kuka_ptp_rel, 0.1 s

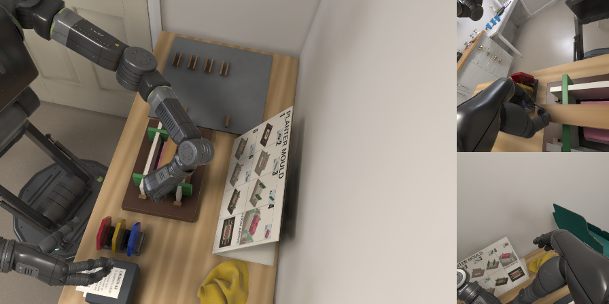R joints 46 56 -28 114 -118 52 -96, 535 -198 384, 30 82 -48, 94 -33 3, 96, tips 15 -12 123, 21 106 124, 4 106 125, -13 107 122, -28 104 102. L joints 72 9 -68 42 101 -95 -99, 521 45 136, 1 -1 -100, 65 76 0, 10, tips 34 -30 123, 14 -68 126, 7 -43 71, -10 -41 63, -22 -40 57. Torso joints 377. Base. Camera 807 -281 1151, -15 47 -87, 88 46 10

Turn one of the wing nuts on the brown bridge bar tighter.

L: GRIP(7.8)
L: SET_thumb({thumb_x -0.5, thumb_y -1.6, thumb_z 0.3})
